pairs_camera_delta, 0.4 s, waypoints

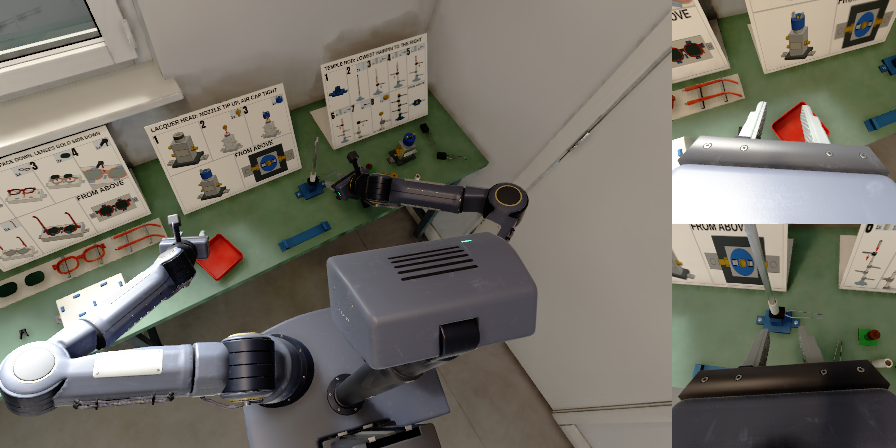R -3 -133 1282, -53 -18 83, 76 -54 37, 39. L -388 32 1120, -17 -29 94, 99 -5 16, 46. Base. Camera 1949, 11 -44 -89

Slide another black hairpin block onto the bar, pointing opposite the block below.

R: position x=+96 y=+21 z=-82 rotation rx=-2.2 ry=+4.9 rz=+8.7 grip=+3 | L: position x=-82 y=+64 z=+51 rotation rx=+1.8 ry=-2.0 rz=-4.1 | base forward=+0 left=+0 turn_left=+0.0
